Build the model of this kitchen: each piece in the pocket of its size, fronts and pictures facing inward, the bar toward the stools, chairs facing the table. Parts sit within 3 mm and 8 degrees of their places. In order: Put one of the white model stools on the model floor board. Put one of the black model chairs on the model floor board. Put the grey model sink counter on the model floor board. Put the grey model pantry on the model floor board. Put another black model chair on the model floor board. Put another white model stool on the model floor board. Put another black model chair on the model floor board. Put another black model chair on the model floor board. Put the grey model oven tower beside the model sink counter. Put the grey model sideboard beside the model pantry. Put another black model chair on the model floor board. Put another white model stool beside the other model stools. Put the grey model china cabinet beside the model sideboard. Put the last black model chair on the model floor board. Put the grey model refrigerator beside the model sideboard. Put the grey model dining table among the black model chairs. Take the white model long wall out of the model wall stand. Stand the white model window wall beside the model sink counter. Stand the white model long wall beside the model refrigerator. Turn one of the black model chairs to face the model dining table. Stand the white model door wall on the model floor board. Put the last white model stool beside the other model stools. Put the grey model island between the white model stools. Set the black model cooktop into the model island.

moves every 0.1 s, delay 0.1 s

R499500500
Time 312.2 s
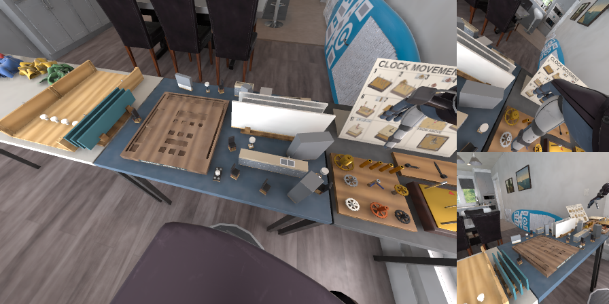C557 R591567306500600500545500589080t513490603i518589604m503590605r489590602l476588586e612536226 E527557

hold
Ri501500500r500491501l500498501
Rm501500500r500464495l502480506
Ri502500500m502500500r502446473l505455497
Rr502456456l506448473
Rl504467460
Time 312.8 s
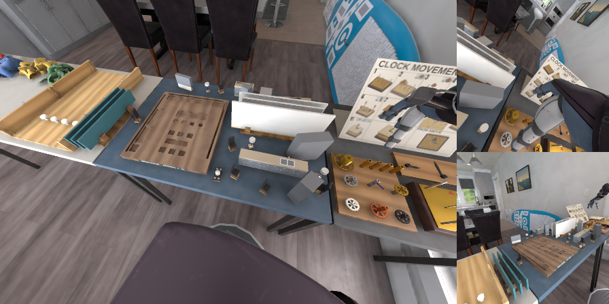C557 R591567306500600500545500589080t513490603i519589604m504590605r489554596l478566591e612536226 E527557

Rl502489468
Rl500500488
Rt500501500i500499500m500499500r500501495l500501496
Rt500512501i500485501m500488500r500501496
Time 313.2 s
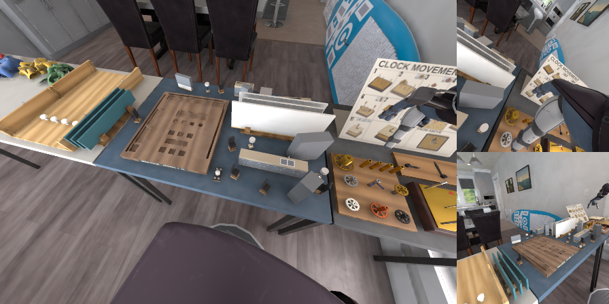C557 R591567306500600500545500589080t513489603i520589604m505590605r491533559l482532552e612536226 E527557

hold
Rt500514501i500487500m500488500
Rt500512500i500489500m500488500
Rt500513500i500489500m500488500
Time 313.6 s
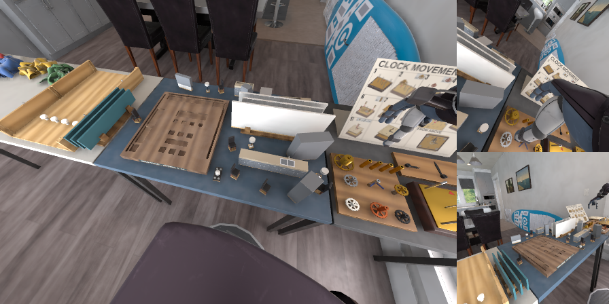C557 R591567306500600500545500589062t513501604i520574605m505578605r491534556l482533550e612536226 E527557

Rt500506500i500495500m500489500
Rt500505500i500496500m500495500
Rt500499500i500499500m500499500
Rt500511498i500493499m500496498r500500499l500500499
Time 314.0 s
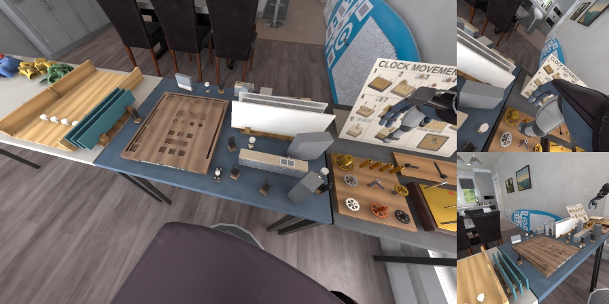C557 R591567306500600500545500589040t513512605i520565605m505565605r491534556l482533550e612536226 E527557

Rt500501500i500499500m500499500r501500500
Rt501514498i499493499m500492499r500500499
Rt500497501i500503501m500501501r500500501
Ri500503500
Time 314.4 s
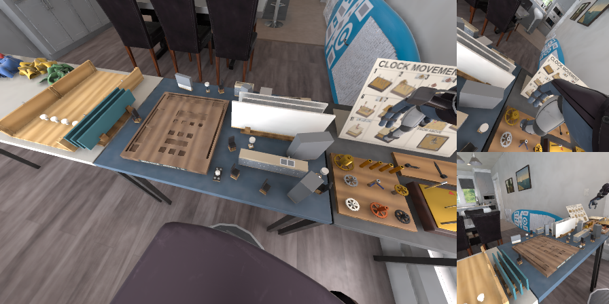C557 R591567306500600500545500589031t513518604i520561605m505562605r492534555l482533550e612536226 E527557

hold
hold
Rt500499500
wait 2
R498499500
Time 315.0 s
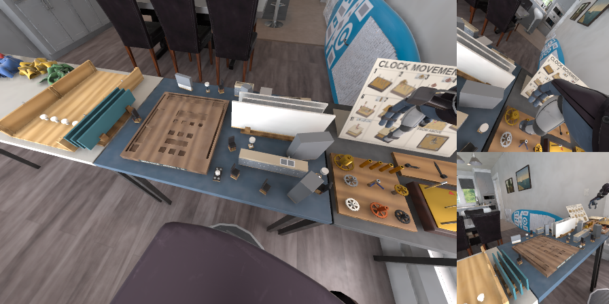C557 R591567306500600500545500589036t513515605i520564605m505564605r492534556l482533550e612536226 E527557

hold
R498499500
R498499500
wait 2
R499499500
R499495500e500495499
R499487500e500487499
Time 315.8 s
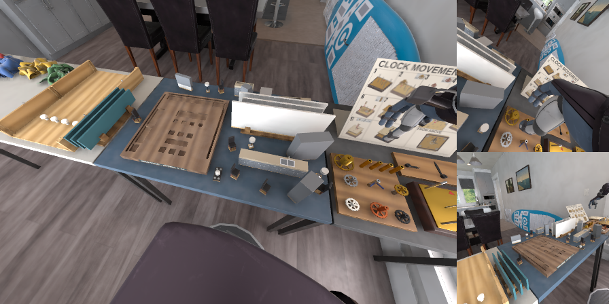C557 R591567306500600500545500589036t513515605i520564605m505564605r492534556l482533550e612536226 E527557

R498479500e500480499
R498474500e500478499
R499475500e500479499
R499478500e500480499
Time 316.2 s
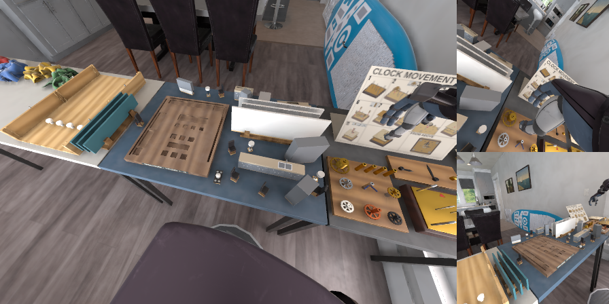C557 R591565306500600500545500589036t513515605i520564605m505564605r492534556l482533550e612536226 E527557

R499481500e500481499
R499482500e500482499
R499483500e501484499
R498481500e501481499
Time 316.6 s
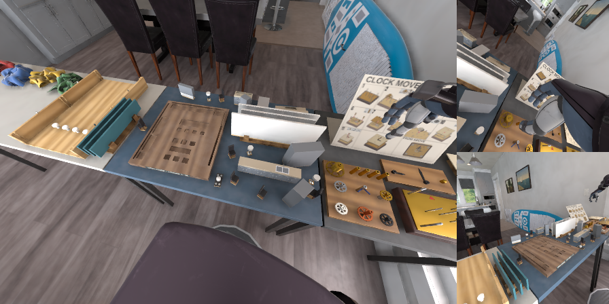C557 R591565306500600500545500589036t513515605i520564605m505564605r492534556l482533550e612535226 E527557

R498481500e501479499
R499486500e501484498
hold
hold
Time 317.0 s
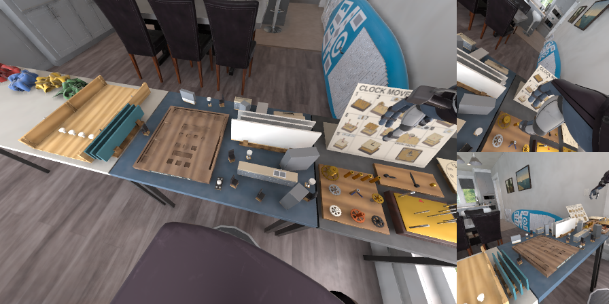C557 R591567306500600500545500589036t513515605i520564605m505564605r492534556l482533550e612536226 E527557

hold
hold
hold
B500501500
B501507503
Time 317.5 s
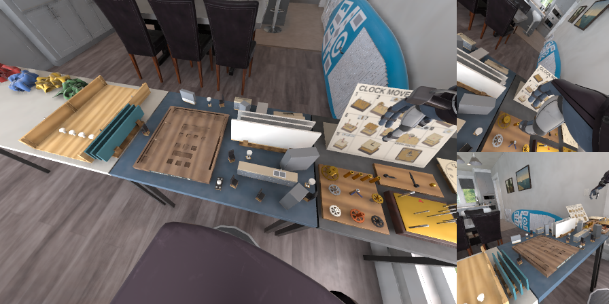C557 R591567306500600500545500589036t513515605i520564605m505564605r492534556l482533550e612536226 E527557

B502517507
B503529511
B503539514
B504548518
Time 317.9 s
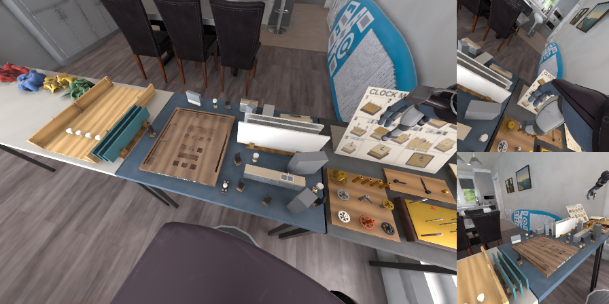C557 R590567307499600500545500589036t513515605i520564605m505564605r492534556l482533550e613536226 E527557

B505555521
R499500499 B505561523
B505565524
B506567525
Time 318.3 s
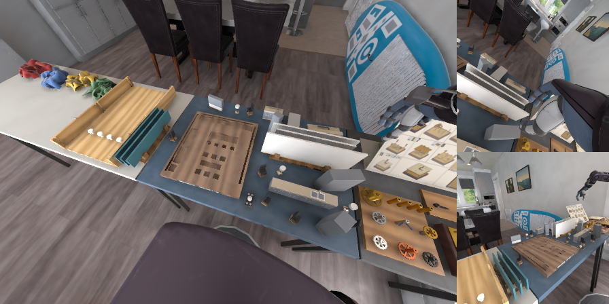C557 R590567306500600500545500589036t513515605i520564605m505564605r492534556l482533550e615536224 E527557

B506566525
B505564524
B504560523
B504555521
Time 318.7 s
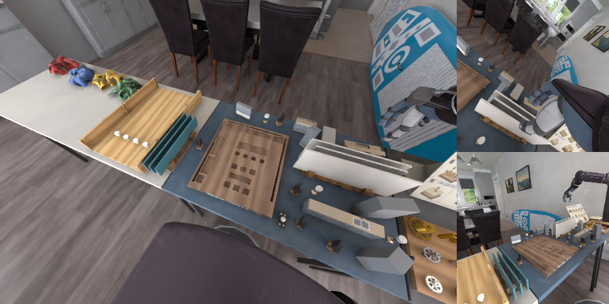C558 R591567306500600500545500589036t513515605i520564605m505564605r492534556l482533550e616536223 E527557

B504548518
B504539515
B503529511
B502518507
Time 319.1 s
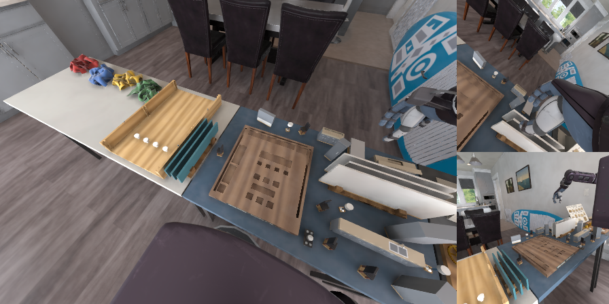C558 R591567306500600500545500589036t513515605i520564605m505564605r492534556l482533550e615536224 E527557

hold
hold
hold
hold
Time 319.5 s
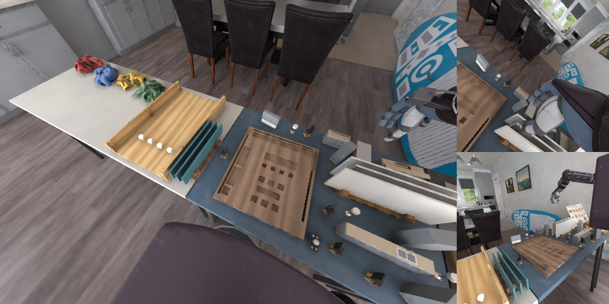C557 R591567306500600500545500589036t513515605i520564605m505564605r492534556l482533550e612536226 E527557

hold
hold
hold
hold
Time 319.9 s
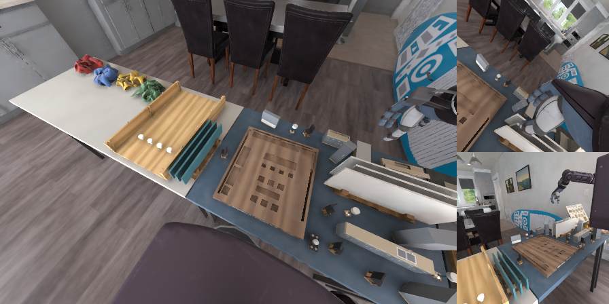C557 R591567306500600500545500589036t513515605i520564605m505564605r492534556l482533550e613536226 E527557

hold
hold
R498500501500499500500
R499501502500498501500e501507501
R500502503500497502500e502511500
